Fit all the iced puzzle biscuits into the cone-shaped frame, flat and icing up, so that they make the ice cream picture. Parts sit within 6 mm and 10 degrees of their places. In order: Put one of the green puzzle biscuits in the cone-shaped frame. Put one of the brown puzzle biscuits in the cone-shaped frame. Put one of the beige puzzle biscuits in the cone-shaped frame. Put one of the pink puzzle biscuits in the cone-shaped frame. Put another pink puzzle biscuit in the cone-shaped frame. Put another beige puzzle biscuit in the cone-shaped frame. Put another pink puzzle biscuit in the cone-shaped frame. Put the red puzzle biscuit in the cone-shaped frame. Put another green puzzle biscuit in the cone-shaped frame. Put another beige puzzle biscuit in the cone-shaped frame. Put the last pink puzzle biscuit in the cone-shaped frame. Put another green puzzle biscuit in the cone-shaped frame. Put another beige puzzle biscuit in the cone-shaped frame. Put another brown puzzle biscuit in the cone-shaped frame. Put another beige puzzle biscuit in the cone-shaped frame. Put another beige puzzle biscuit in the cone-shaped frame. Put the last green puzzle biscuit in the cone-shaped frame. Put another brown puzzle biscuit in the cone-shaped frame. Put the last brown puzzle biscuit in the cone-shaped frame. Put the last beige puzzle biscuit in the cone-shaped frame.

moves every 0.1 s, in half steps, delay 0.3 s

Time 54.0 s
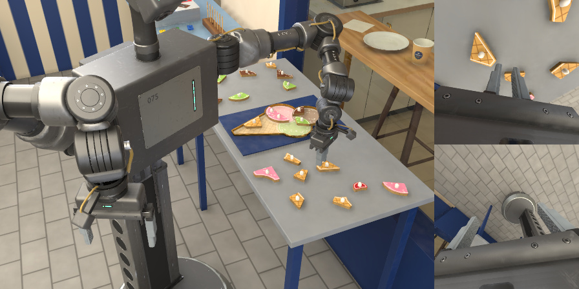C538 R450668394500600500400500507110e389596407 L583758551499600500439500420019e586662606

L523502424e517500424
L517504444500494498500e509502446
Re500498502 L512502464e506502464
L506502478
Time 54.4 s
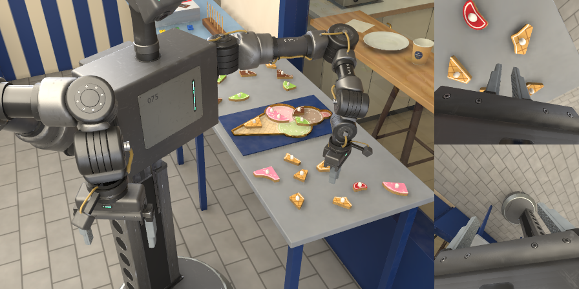C538 R450668394500600500400500507110e389596407 L589758532499600500444500417019e592663586

L502504490
L502498496
hold
hold
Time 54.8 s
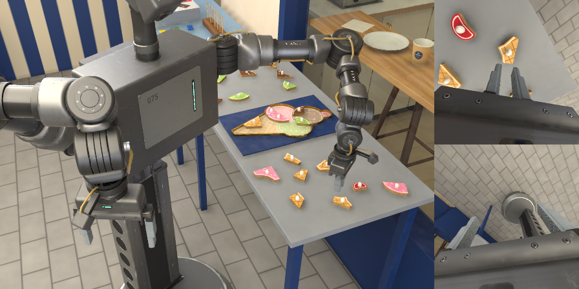C538 R450668394500600500400500507110e389596407 L591759526500600501446500416019e593663580

L504510498
L510520496
L514532492
L516538490
L514542492498500500500
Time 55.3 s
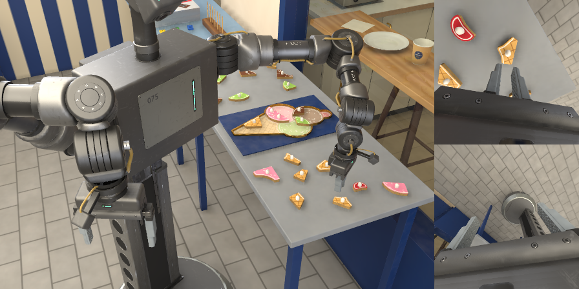C538 R450668394500600500400500507110e389596407 L591760526500600500446500416019e593664580

L510538496
L504528498
L502518498
hold
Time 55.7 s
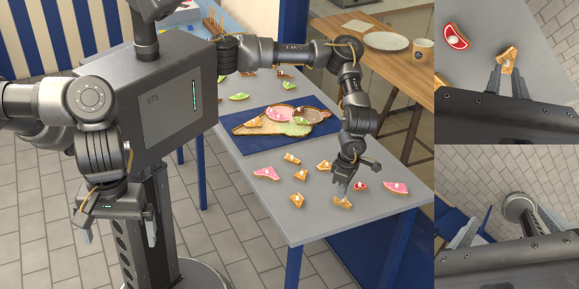C538 R450668394500600500400500507110e389596407 L594767524500600500446500416019e593668577

L500504500
hold
hold
hold
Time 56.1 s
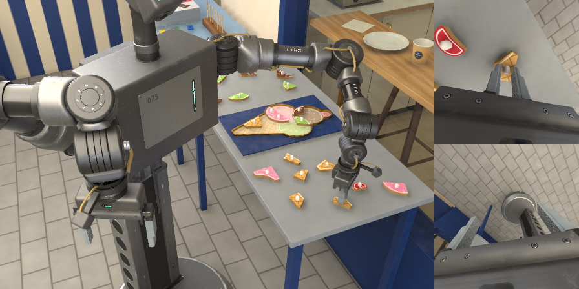C538 R450668394500600500400500507110e389596407 L595770524500600500446500416019e593670576

L500498500500500500492
hold
hold
L500500500
L500494500
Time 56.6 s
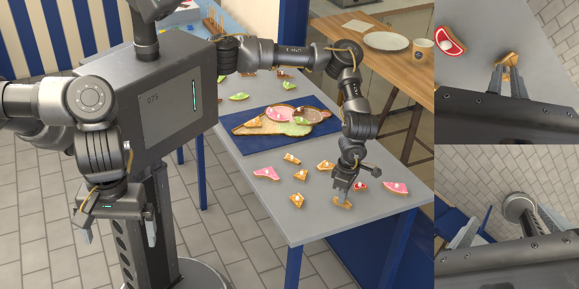C538 R450668394500600500400500507110e389596407 L595770524500600500446500416012e593670576

L500480500
L500466504
L498454512
L498452528500502500500
L497458548500506500500
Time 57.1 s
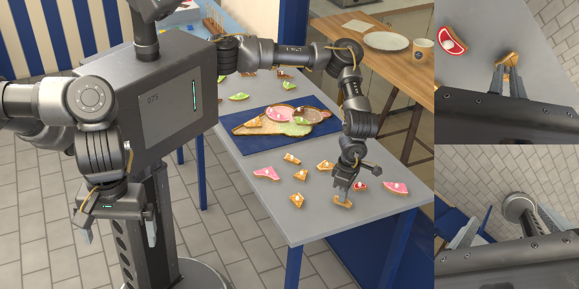C538 R450668394500600500400500507110e389596407 L595767524500600500446500416012e593668577

L495470572500508500500
L489480594500510500500
L481488614502512500500e471488606
L474496624502514502500e461490615
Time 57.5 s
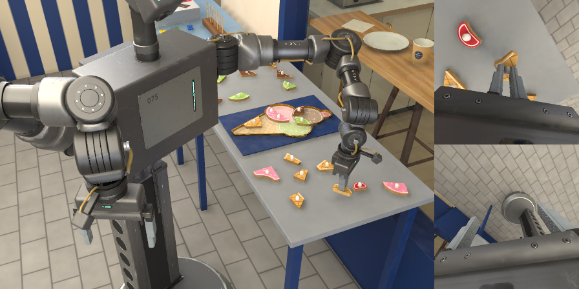C538 R450668394500600500400500507110e389596407 L594759532500600499443500418012e592664587

L466498628500514502500e448494627
L460500629500514500500e436502629
L454500629500514500500e426502625
L450500629500514500500
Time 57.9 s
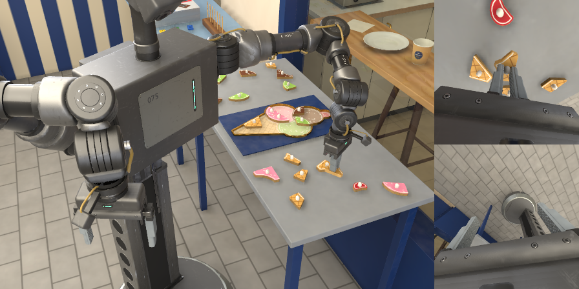C538 R450668394500600500400500507110e389596407 L590758556500600500436500423012e584662610

L446500627500514500500
L442500625500516500500
L440500623502516500500e383502602
L440500621502514500500e375502594
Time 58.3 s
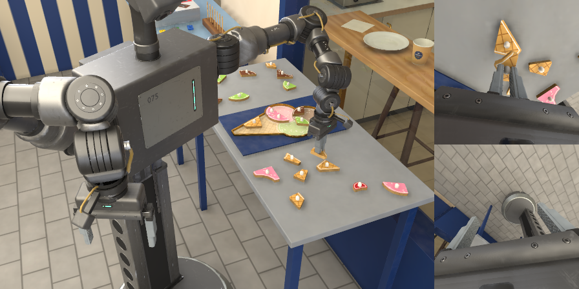C538 R450668394500600500400500507110e389596407 L580758580500600499429500429012e568662634

L440500619500514500500e365498584
L438500621500514502500e359494574
L436500619500514502500
L435502611500514500500
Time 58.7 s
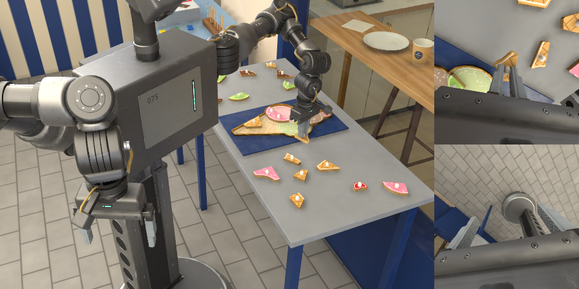C538 R450668394500600500400500507110e389596407 L569758604500600500423500437012e544662652

L439504599502514500500e382486532
L445508583502512500500e398494523
L453512565502510500500
L463514546500508500500
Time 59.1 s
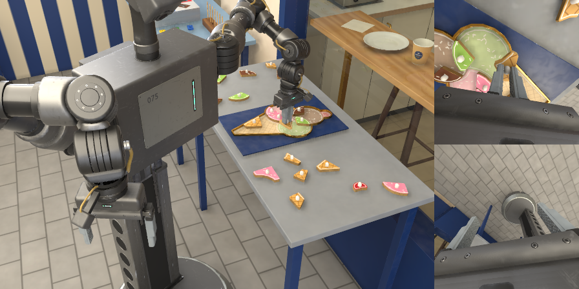C538 R450668394500600500400500507110e389596407 L556758625500600500417500444012e518659662

L474512530
L484508518500502500500
L494504508
hold
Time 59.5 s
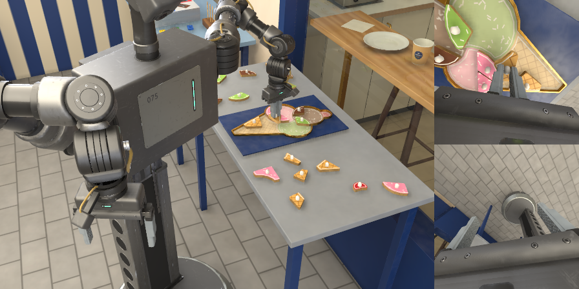C538 R450668394500600500400500507110e389596407 L549761636500600500414500449012e505659664

hold
hold
L500504500
L502510500
L502518500
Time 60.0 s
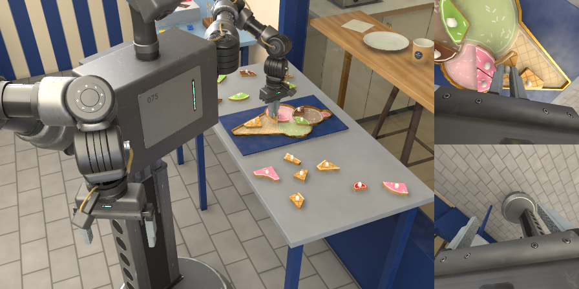C538 R450668394500600500400500507110e389596407 L548761637500600500414500449012e504659664

L502522500
L502526500
L500526500
L500522500
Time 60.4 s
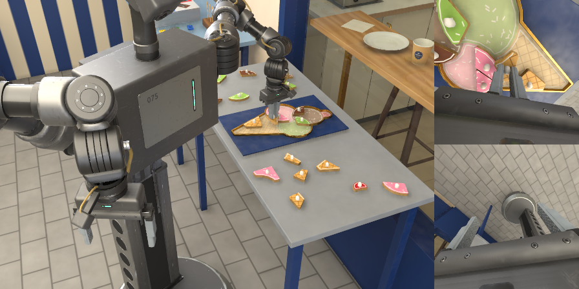C538 R450668394500600500400500507110e389596407 L548764637500600500414500449012e505661664

L500514500
L500508500
L500502500
hold
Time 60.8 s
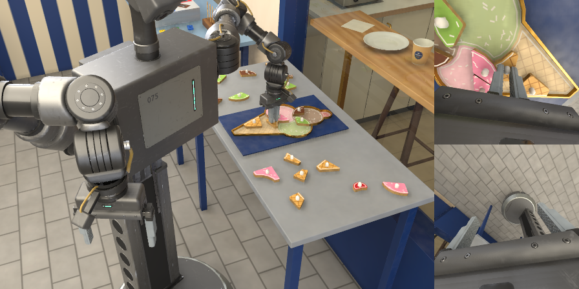C538 R450668394500600500400500507110e389596407 L548768637500600500414500449012e506664663

hold
L500502500500502500507
Le494510500
L500502500500500500500
hold
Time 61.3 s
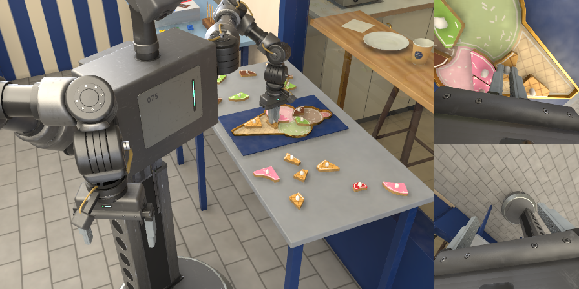C538 R450668394500600500400500507110e389596407 L548769637500600500414500449012e506664663

L500496500
L500488500
L500476498
L504466494500496500500
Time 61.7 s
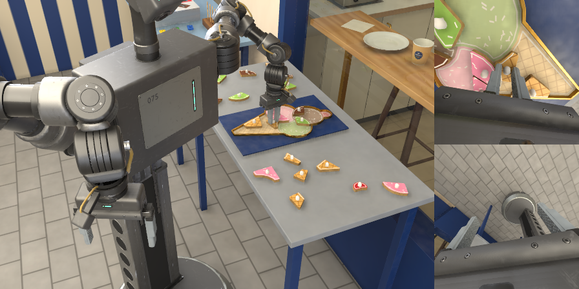C538 R450668394500600500400500507110e389596407 L548769637500600500414500449019e505665663

L512460486500490500500
L528462472500476500500
L541468457500464500500
L561478437500448500500e582504489
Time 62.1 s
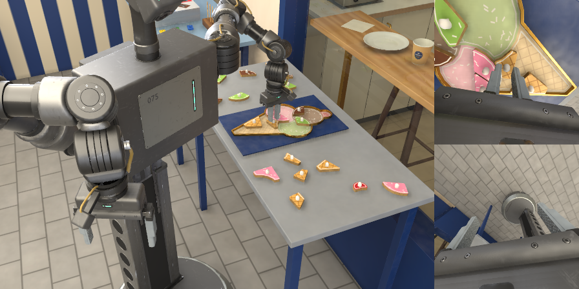C538 R450668394500600500400500507110e389596407 L549764636500600500415500448019e506661664

L573488423500436502500e604516481
L587494409500426502500e626520468
L595498403500422500500e639512452
L597500399500420500500e639510440
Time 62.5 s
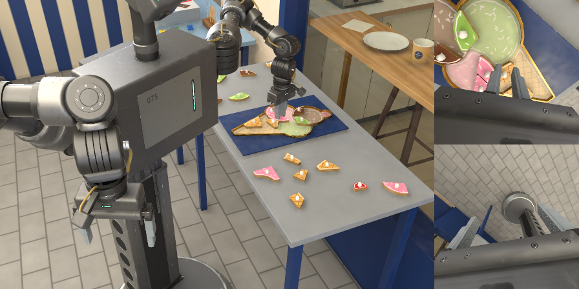C538 R450668394500600500400500507110e389596407 L558758627500600500431500427019e520661661

L595500399500420500500e633506430
L595498397500418500500e627500422
L595500399500418500500e617496414
L595500399500418500500
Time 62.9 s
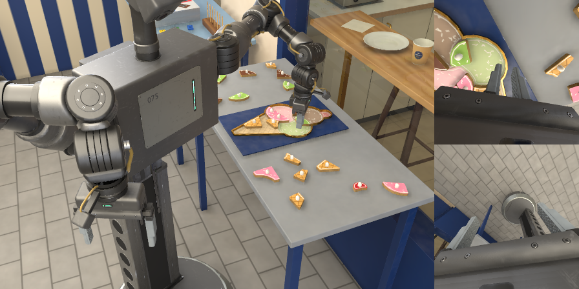C538 R450668394500600500400500507110e389596407 L575758608500600500476500403019e547663651

L597500401500420500500
L595498399500420500500
L595498401500420500500
L595498399502420498500e573494387
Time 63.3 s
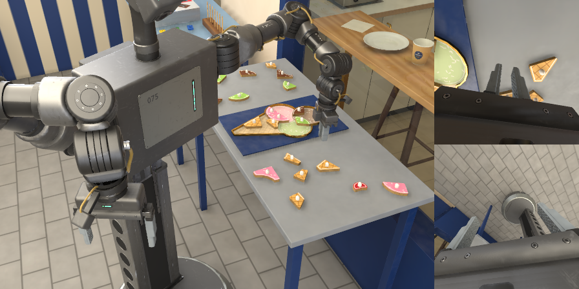C538 R450668394500600500400500507110e389596407 L594758589499600500530500405019e569662633

L595500399502420498500e566498379
L597498399500420498500e560496375
L595500399500420500500e548506369
L591500405500422500500
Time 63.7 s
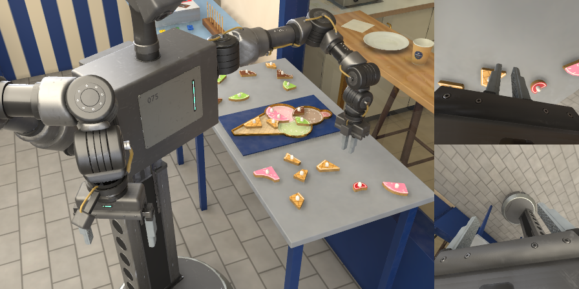C538 R450668394500600500400500507110e389596407 L612758569499600500574500433019e584661611

L585500409500422498500
L577502421500428498500
L565502433500436498500
L549504449500450500500
